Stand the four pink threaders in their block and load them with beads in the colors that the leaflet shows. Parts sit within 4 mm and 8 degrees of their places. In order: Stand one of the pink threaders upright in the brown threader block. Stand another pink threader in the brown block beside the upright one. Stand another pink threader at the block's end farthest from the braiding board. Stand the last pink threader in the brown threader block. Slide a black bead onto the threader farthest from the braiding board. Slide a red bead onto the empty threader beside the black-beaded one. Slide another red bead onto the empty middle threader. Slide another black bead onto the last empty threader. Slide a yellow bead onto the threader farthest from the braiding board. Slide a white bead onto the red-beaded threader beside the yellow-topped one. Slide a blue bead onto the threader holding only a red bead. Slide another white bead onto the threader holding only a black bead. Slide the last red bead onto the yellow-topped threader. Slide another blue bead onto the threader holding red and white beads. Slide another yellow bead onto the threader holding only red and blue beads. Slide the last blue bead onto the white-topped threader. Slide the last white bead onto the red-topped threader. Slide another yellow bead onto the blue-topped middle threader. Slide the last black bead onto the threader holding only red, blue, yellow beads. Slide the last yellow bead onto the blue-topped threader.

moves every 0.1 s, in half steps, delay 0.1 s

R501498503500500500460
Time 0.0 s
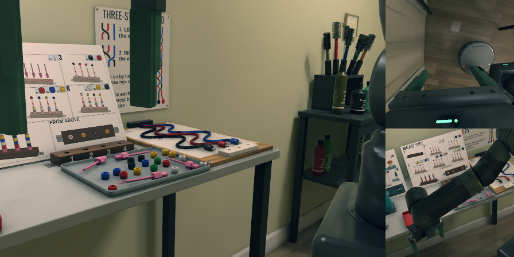C512 R484513313500600500548500588110e554409352

R502500511500500500460
R503504528500500500460
R506512554502502497500
R508520581505504492460
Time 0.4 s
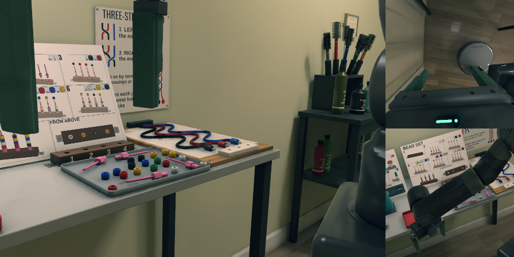C512 R484514317501600500548499588098e554408353

R509526598507504488460
R510528604507506485460
R512530605505506484469
R513532607505506484500
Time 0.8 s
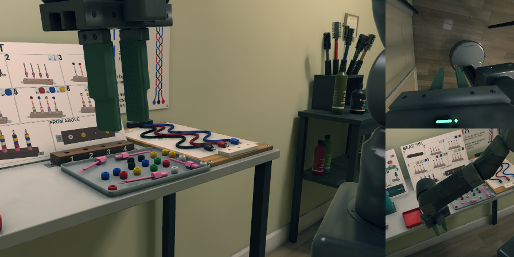C512 R486520337510599504551491585018e552408357

R513530607503506483500
R512530605502506482500
R512530605499506483500
R514530606499506483500
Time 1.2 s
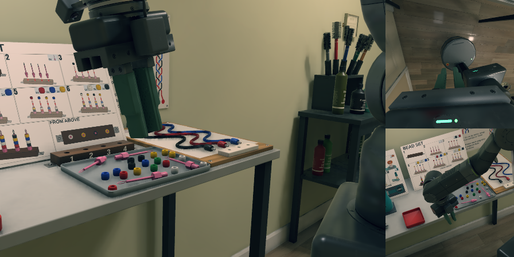C512 R488527360523597505553483583017e546409362

R513530603498506485500
R511532602495506485500
R511530602494506484500
R511530602492506483500
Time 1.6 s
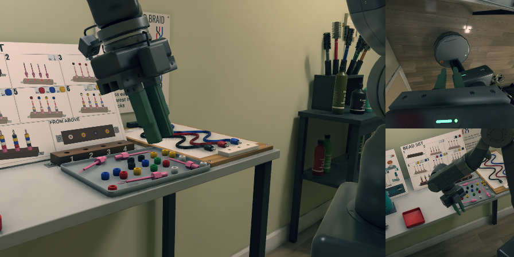C512 R491534383535594499555480581017e536412369

R511530602491508485500
R511532602490508486500
R512532600487508487500
R511530599485508486500
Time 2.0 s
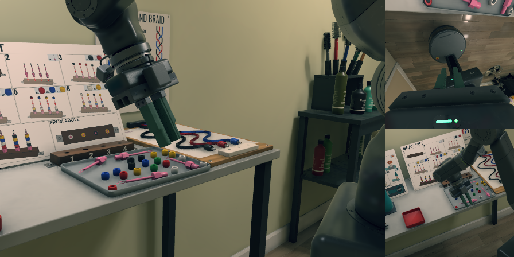C512 R493541405545589489558480579017e524419382

R511530599484508488500
R512530597485508490500
R510530596484508492500
R510532596481508493500
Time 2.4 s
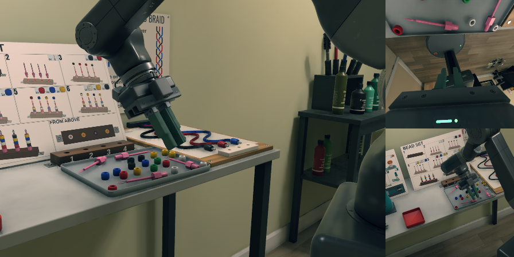C512 R495548426551582475561485578017e514429400

R510532596480510494500
R508532595480510494500
R508532592482510495500
R507532590482510498500
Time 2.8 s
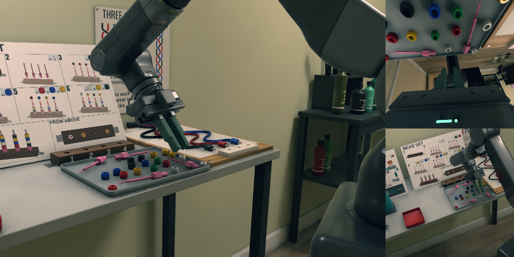C512 R496555448552574459567495574017e509443420

R506528573488506500500
R505524548496502500500
R504514524
R502508508500500500500
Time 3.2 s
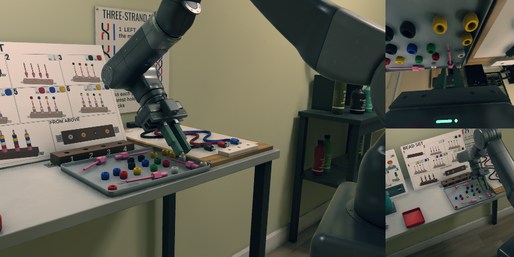C512 R497561462551570451569500572017e508456434

hold
hold
hold
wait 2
R502496497
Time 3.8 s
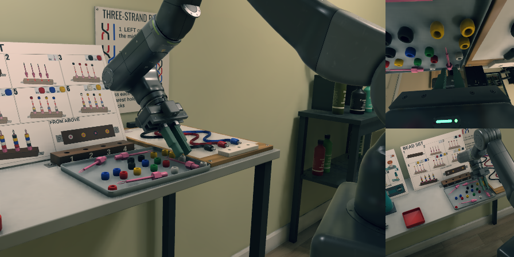C512 R497562462551570451569500572017e507458435

hold
hold
R501502498
R502510497
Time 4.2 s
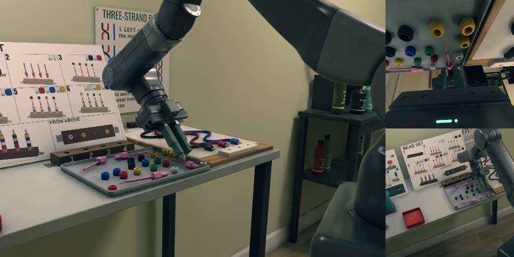C512 R497561462551570451569500572017e507458435

R502520497
R500520496
R499516497500500500484
R501510498
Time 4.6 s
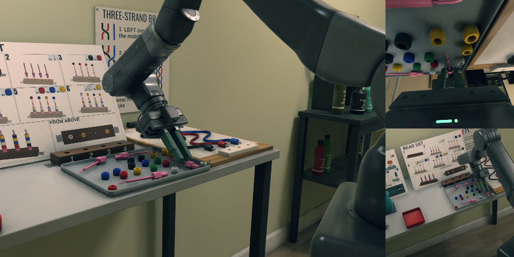C512 R497565462551570451569500572017e507460435

R503506499
hold
hold
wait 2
R501486498503502502500
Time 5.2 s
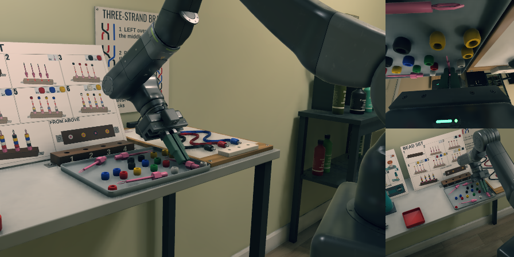C512 R497566462551570450570500572004e506461436

R498468499508504503500
R490456501519512500500
R481456504531520500500
R468458506538526503500
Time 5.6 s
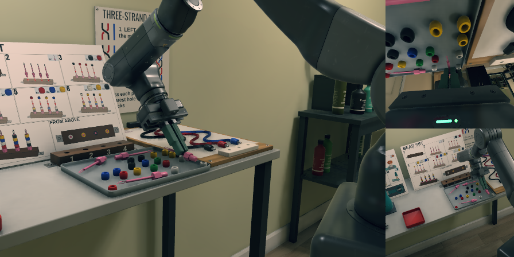C512 R496560462548575455574493567004e508455433

R458462507543530503500
R450468508544532502500
R446474511544530502500
R443478511544530502500
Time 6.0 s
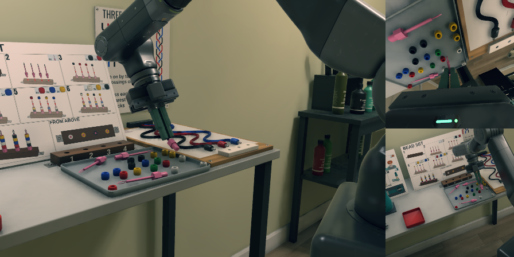C512 R486552464538588471587477543004e511445425

R442482513546530503500
R442486513546530503500
R442490513546530503500
R442492513546530503500
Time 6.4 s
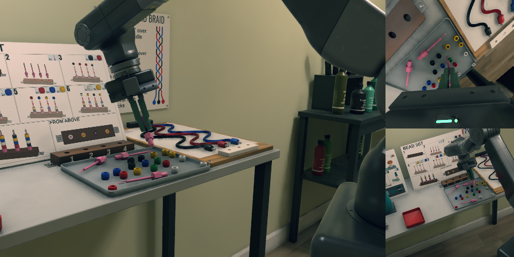C512 R473549467533594495594468513004e509441418

R442492513544530502500
R442494513544530502500
R442496513546530503500
R442498513546530503500
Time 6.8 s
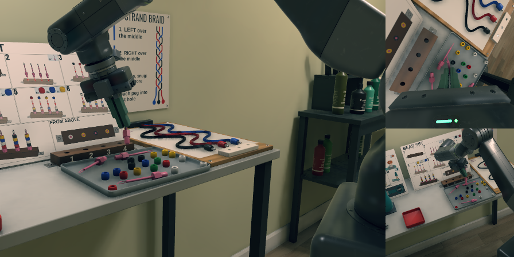C512 R460548471533592519593470480004e503444412

R443500511546532503500
R445500512546532503500
R445500512544530502500
R448504512542528501500
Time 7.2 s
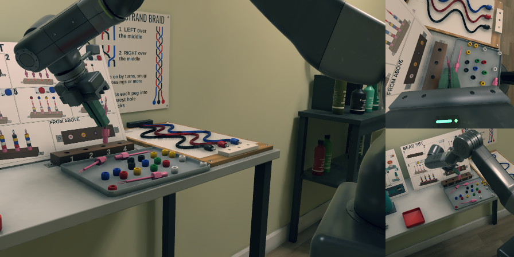C512 R447548473539583540585484451004e494453408

R451508509539526501500
R462512507529518502500
R473514505516510501500
R487510501507504500500
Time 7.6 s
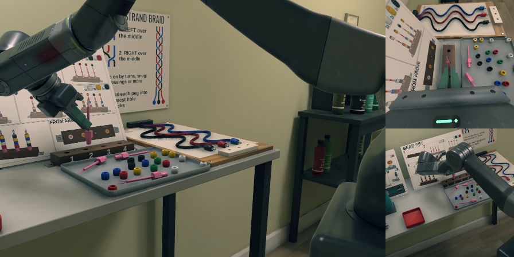C512 R437550475546572552576499435004e484469406

R497506501
hold
hold
hold
hold
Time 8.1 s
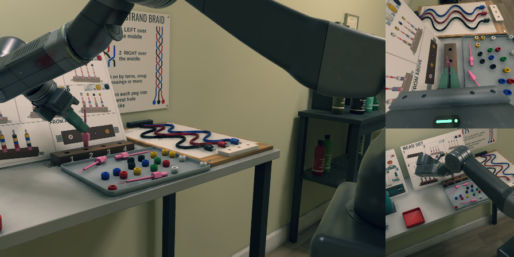C512 R436551475547570553575500434004e483473406

hold
R503498502
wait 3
R501500498
R501504498
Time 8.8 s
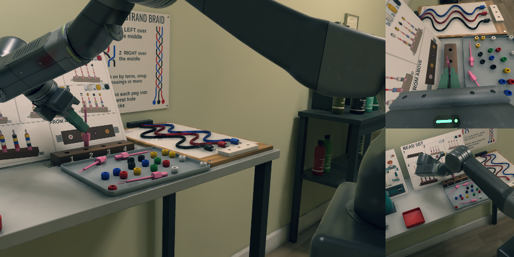C512 R436551476547570553575500434004e483473406

R501508498
R501508498
R501508498
R501510498
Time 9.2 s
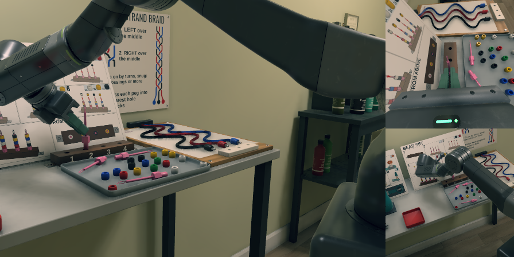C512 R436553476547570553575500434004e482474406

R503510499
R503510499
R503510499
R502510501499500502514
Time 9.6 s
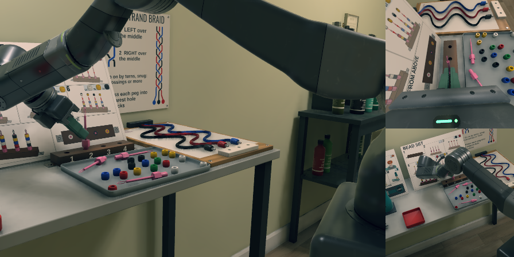C512 R436556475547570553575500434004e482475406

R502506501
R503502499
hold
hold
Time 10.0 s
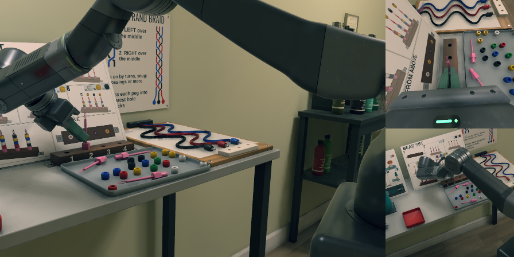C512 R436557475547571553575500434014e482476406

hold
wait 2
R495488492
R489478484
R495476473499492502500
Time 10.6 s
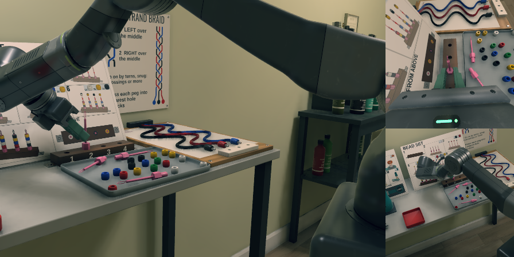C512 R435556474546571553575500434018e482475406

R510482466496482502500
R531492455492470505500
R547504449489462507500
R552518448489458507500
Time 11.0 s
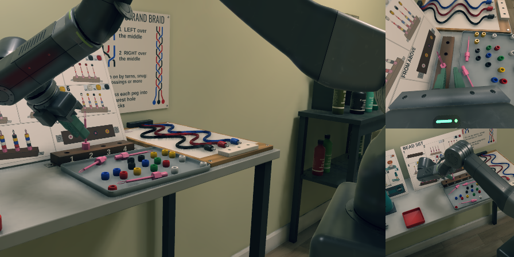C512 R438553466535574557585499448018e486463401

R549528453489460507500
R535534468491472504500
R520530484493484503500
R508520495497492501500
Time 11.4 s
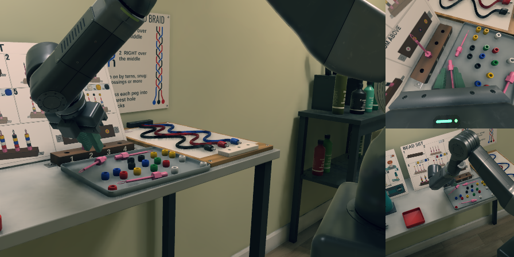C512 R447560458518579558596500471018e494448396

R503508499
hold
hold
hold
R503510499
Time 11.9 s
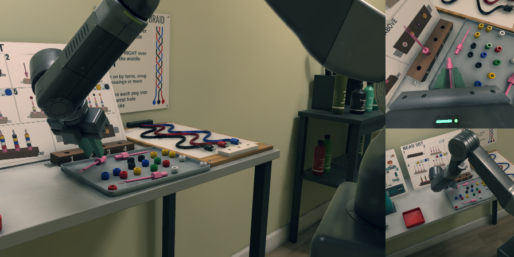C512 R447562457516580558596500473018e494448396

R501520498
R501522498
R501516498499500502482
R503510499
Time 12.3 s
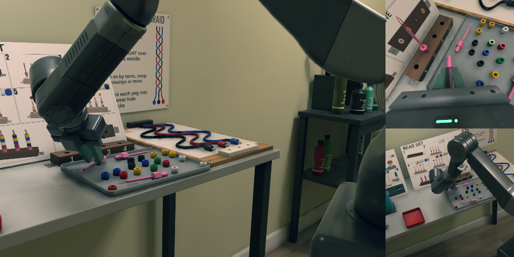C512 R447566457516580558596500473018e492450397

R502504501
hold
hold
hold
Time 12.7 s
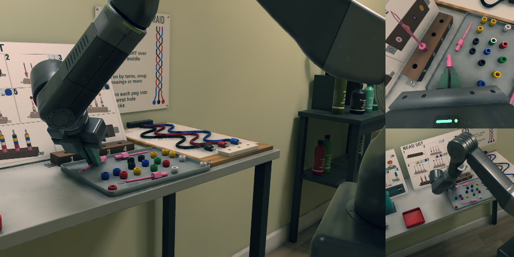C512 R447567457516580558596500473004e492451397

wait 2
R503484499497502501500
R501470498492502505500
R501462498481506512500
R502462501469510518500
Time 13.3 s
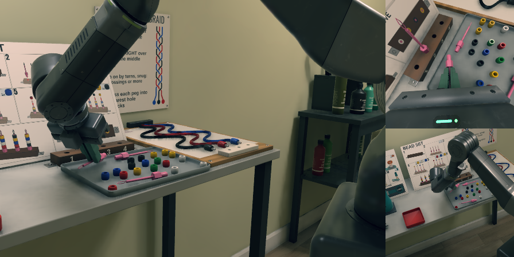C512 R447564457515582556596501472004e494449397

R500462507461512525500
R500462514457514527500
R499464521455514526500
R498468525455514526500
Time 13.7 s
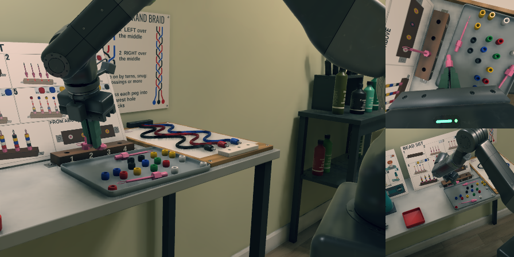C512 R447556459504595531592508463004e503440402

R500474531455514526500
R500478533456514529500
R501484536456514529500
R500488538454514528500
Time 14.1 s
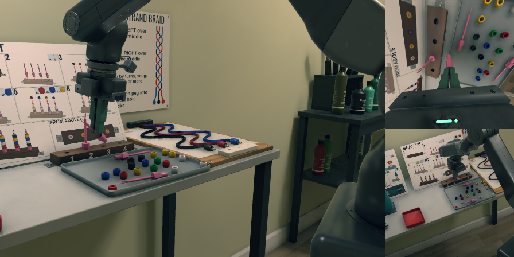C512 R446550465486599498586512450004e510438414

R500492538454514528500
R501496539457514527500
R501498539457514527500
R499500539454514528500
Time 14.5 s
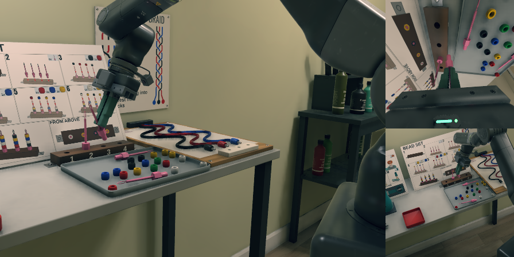C512 R446548474464588470577510437004e515445430

R500504538455512526500
R501508536461512525500
R502512527471510520500
R503516518481506512500
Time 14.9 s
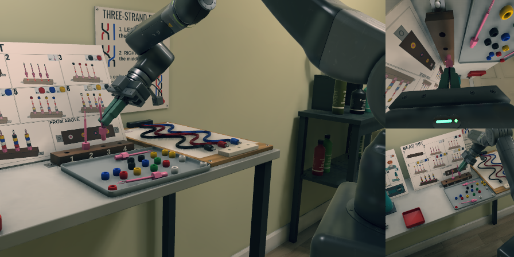C512 R445549483445566449570503428004e519458446

R500512507
R500506500
hold
R502500497
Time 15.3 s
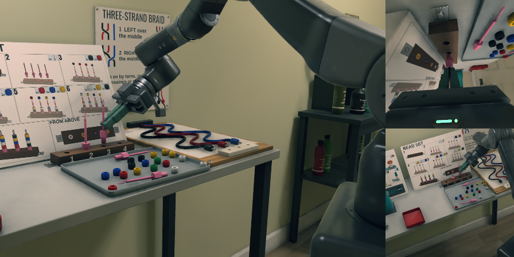C512 R445552486440558445568500426004e520464450

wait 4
R500498496
R499498494
hold
hold
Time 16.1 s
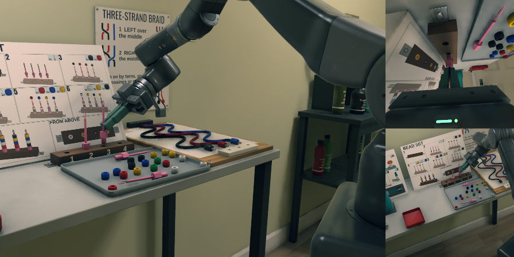C512 R445552485440559445568500426004e520463450

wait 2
R500500496
R500504496
R499508497
R501510498
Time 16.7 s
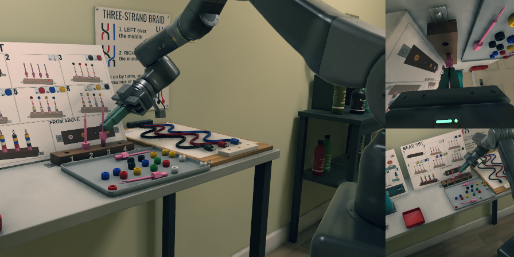C512 R445553485440559445568500426004e519464450

R501510498
R502510497
R500510496
R499510497
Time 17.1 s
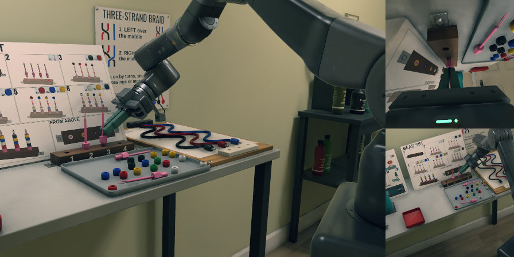C512 R445555485440559445568500426004e519465451

R501508498501500498514
R501506498
hold
hold
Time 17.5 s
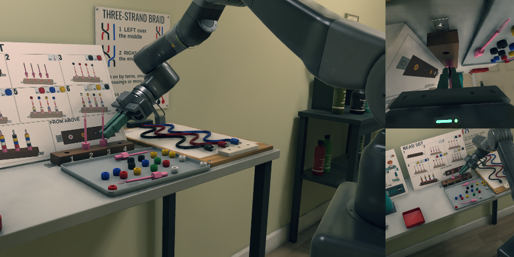C512 R445557485441559445568500426017e518466451

hold
hold
R510488506
R523480512
R539482501504502498500
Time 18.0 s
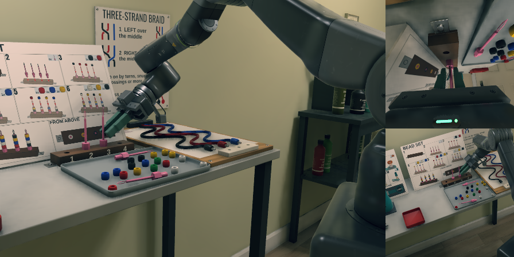C512 R446556486441559445568500426018e519466451

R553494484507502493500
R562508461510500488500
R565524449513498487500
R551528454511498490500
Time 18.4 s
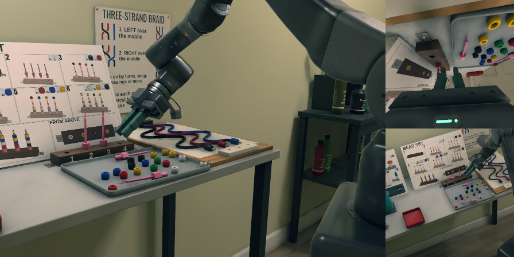C512 R458556482444566450567500426018e523457449

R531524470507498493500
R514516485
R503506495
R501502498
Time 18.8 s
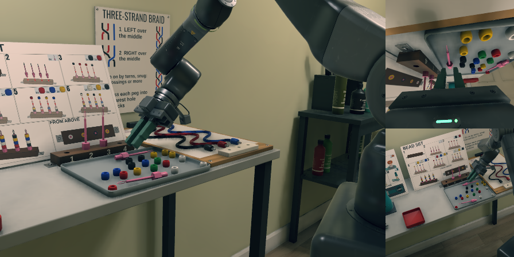C512 R464561476447570452568500426018e525452446

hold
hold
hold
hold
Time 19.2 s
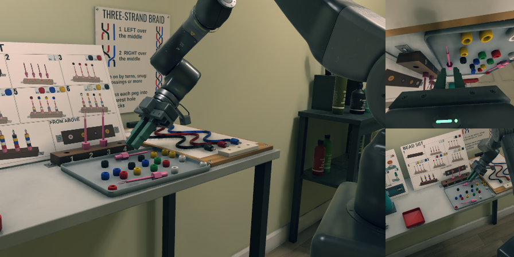C512 R464561476448570452568500427018e524452446

R501510498
R501520498
R501522498
R501516498500500500482
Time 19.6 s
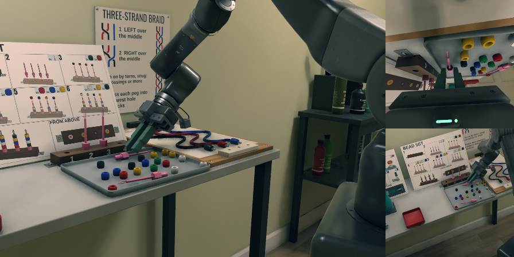C512 R464564476448570452568500427018e524454447

R502508497
R500504496
hold
hold
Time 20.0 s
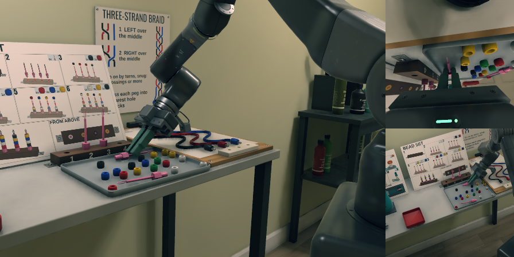C512 R464567476448570452568500427004e523455447

hold
R501498498
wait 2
R501482498502500497500
R499468497506500494500
R497458498517498485500
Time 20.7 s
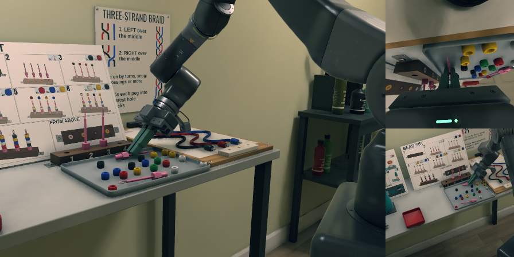C512 R464565476448571452568500427004e523454447

R492458497525498476500
R483456494532498468500
R475460491537498464500
R466464490538498462500
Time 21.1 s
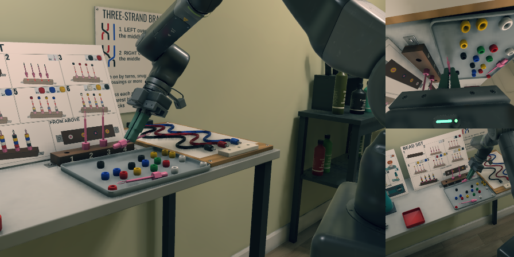C512 R462557476462585464569501427004e521445436

R460470489538498462500
R456478487538496462500
R454484487540496464500
R454488487539498465500
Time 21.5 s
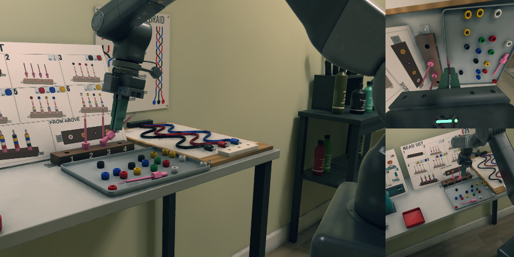C512 R454550474488599490571501429004e513441422

R453490484537498464500
R452492486537498464500
R452494486540496464500
R452498486540496464500
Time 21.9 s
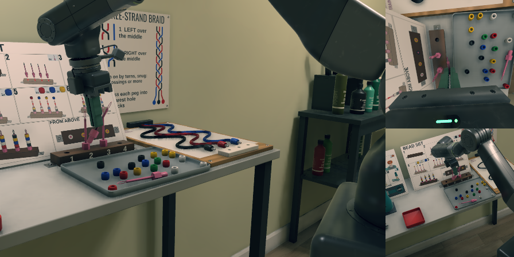C512 R443548471515597518572501431004e500448412

R452500486537498464500
R455504486536498466500
R458508488532498468500
R469512490524498477500
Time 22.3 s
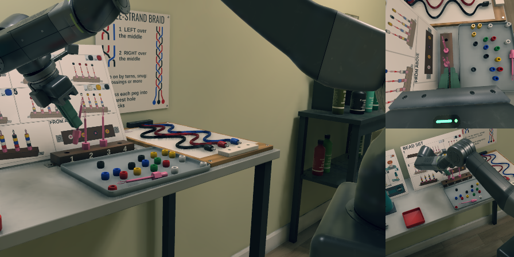C512 R432548468539581544574501433004e485465404

R481516493513498487500
R493512496506498494500
R500508500501500498500
hold
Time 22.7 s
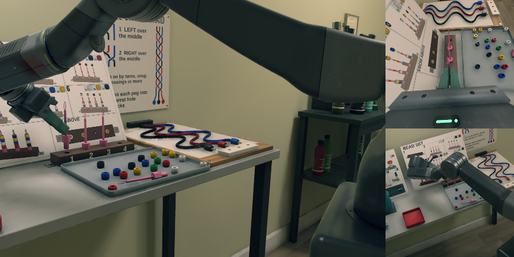C512 R427551467547570554575500434004e479479400

hold
hold
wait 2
R503498502
R505498503
